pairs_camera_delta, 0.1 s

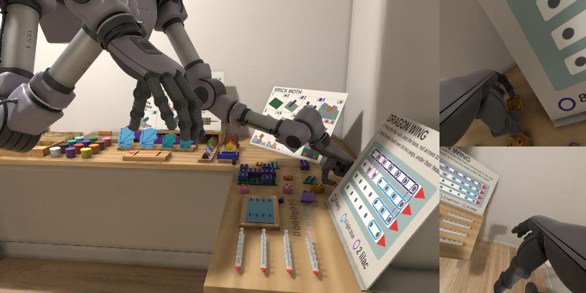R -86 -30 553, 1 97 24, 88 11 -46, 96, tips 15 -12 123, 26 105 124, 5 106 125, -16 106 122, -40 102 103. L 360 119 1095, 1 97 25, -100 3 -8, 14, tips 14 -25 109, 23 -65 110, 5 -44 64, -12 -41 57, -27 -39 52. Base. Camera 414, -1 -97 -25

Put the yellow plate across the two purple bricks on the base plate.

R: position x=+0 y=+0 z=+0 thumb thumb_x=+0 thumb_y=+0 thumb_z=+0 index index_x=+0 index_y=+0 index_z=+0 middle middle_x=+0 middle_y=+0 middle_z=+0 ring ring_x=+0 ring_y=+0 ring_z=+0 | L: position x=-21 y=-18 z=+9 rotation rx=+0.1 ry=+9.6 rz=+2.5 grip=-14 thumb thumb_x=+3 thumb_y=-18 thumb_z=-8 index index_x=-1 index_y=+16 index_z=-8 middle middle_x=+0 middle_y=+0 middle_z=-1 ring ring_x=+0 ring_y=-1 ring_z=-1 little little_x=+0 little_y=-1 little_z=-1 | base forward=+0 left=+0 turn_left=+0.0
